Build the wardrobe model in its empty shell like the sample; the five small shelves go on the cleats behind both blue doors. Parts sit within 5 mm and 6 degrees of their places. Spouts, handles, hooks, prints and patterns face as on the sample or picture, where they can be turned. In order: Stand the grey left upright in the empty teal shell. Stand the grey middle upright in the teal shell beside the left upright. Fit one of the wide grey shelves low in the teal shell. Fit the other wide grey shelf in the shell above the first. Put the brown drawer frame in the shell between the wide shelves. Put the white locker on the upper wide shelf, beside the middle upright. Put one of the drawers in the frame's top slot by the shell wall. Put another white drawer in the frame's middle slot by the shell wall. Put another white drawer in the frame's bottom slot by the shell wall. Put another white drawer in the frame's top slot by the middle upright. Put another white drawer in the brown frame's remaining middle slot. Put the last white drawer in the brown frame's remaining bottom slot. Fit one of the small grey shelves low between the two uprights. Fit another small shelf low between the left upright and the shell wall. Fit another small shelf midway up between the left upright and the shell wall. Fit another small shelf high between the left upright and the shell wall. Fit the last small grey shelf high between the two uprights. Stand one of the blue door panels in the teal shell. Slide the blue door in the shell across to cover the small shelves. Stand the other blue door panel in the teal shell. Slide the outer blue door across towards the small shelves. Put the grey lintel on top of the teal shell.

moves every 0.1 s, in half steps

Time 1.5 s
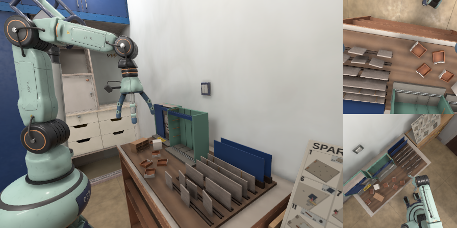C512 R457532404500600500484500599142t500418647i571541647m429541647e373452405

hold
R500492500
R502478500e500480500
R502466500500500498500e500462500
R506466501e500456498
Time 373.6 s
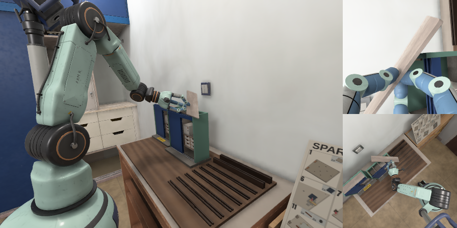C512 R513534450593535509464587535000t500490647i504505646m494505645e430451388

R482488532468450482500
R484490532468452482500
R484494530470452482500
R487500529472456483500
R497506525477464486500
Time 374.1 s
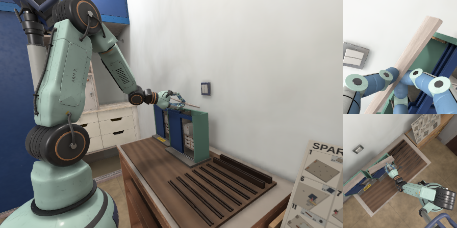C512 R509532460587527541473596493000t500490647i504505646m494505645e429450383

R511514524486476493500
R523522522495488497500
R524524518
R521520512500500500500
hold
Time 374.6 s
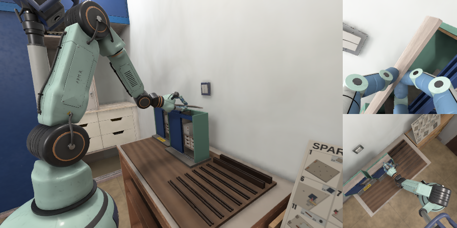C512 R513537465583527549478596483000t500490647i504505646m494505645e434452388

R504502499
hold
R500500500
hold
R500506502
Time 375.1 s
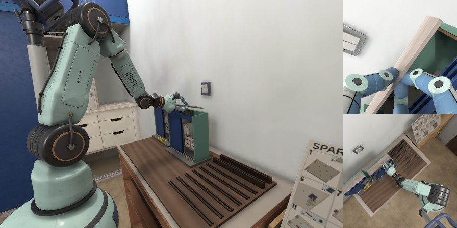C512 R514537466583527549478596484000t500490647i504505646m494505645e435453388

R502512502502498500500
R502514502502496500500
R502514502502496500500
R502514502
R502510502
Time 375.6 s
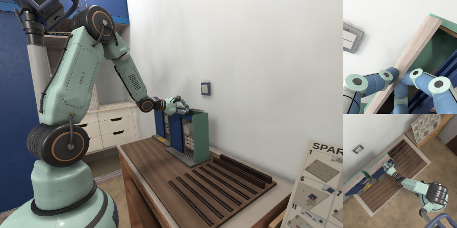C512 R514541466582526551479596484000t500490647i504505646m494505645e437454391

R500506502
R499504504
R497504505
R497502505
R498504502502500500500
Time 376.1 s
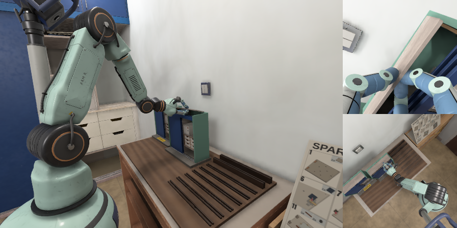C512 R514542467582526551479597485000t500490647i504505646m494505645e438455392

R498504502
R500506502504500501500
R500506502
R500506502496500511500
R500502502488500521500
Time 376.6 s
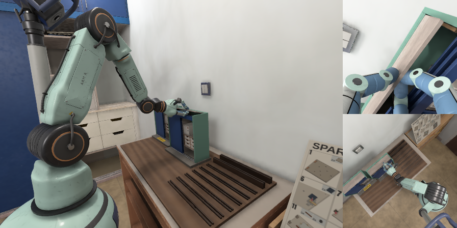C512 R514544467581530550474595484000t500490647i504505646m494505645e438455392

R500498502485500526500m525484479
R500498502484498524500
R500498502491498516500
hold
R498502502
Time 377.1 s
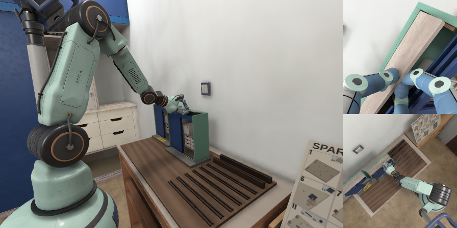C512 R514543467575545548461589477000t500491646i505506646m495506645e435452387

hold
R498502502498500500500i476483478
R500500502t500517490i483487485m518487486
Rt500503497i497495496m503495496
R502498500t500494500i508501500m493501501
R503498495t500493500i509502501m492502501
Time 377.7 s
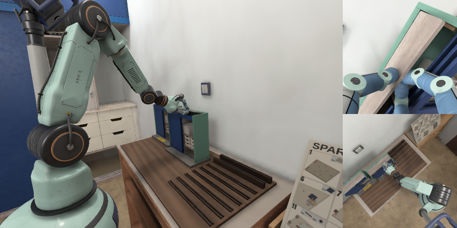C512 R514543467575545548461589476003t500488646i507506646m493506645e435452387

R506498489t500494500m492502501
R507500482i505502501m495502501
R506500478t500499500
R508502478
R508502478i500499500
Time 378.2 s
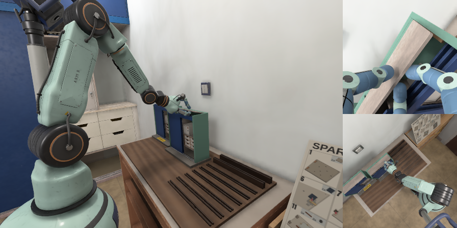C512 R516543462575545548461589476017t500483646i514509647m486509647e435451384

R506502480
R505504483
R505504487
R502502489
R496502491t500501500
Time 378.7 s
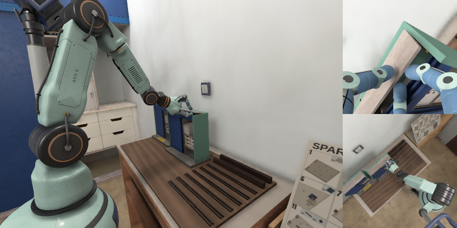C512 R517544458575545548461589476017t500483646i514508647m486509647e435451383

R494502491
R495500493
R493500493
R491500494
R489500494
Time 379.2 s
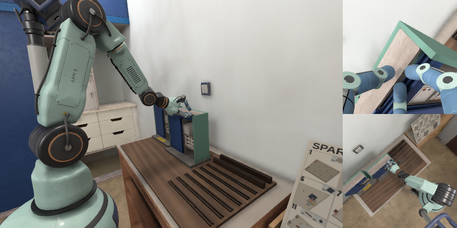C512 R515544456575545548461589476016t500484646i514508647m486509647e434450381

R489500494
hold
hold
hold
R493498497t500487501i510507500m490506500
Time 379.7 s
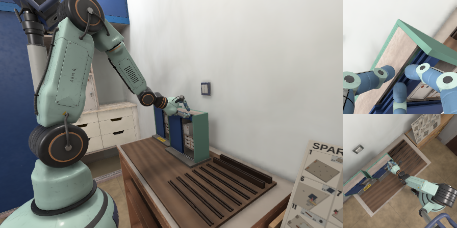C512 R514544455575545548461589476017t500484646i514508647m485509647e433450381

R484494493t500476501i521512500m479512500
R475488489t500466500i530518500m470517500
R471486486t500467500i530518500m470517500
R461480477t500478499i521512499
R451474471
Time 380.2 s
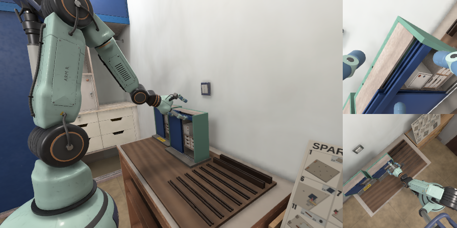C512 R505540451575545548461589476098t500442647i549528647m451528647e428447375

R446470466
R444472464
R451474467
R462478475
R479488486
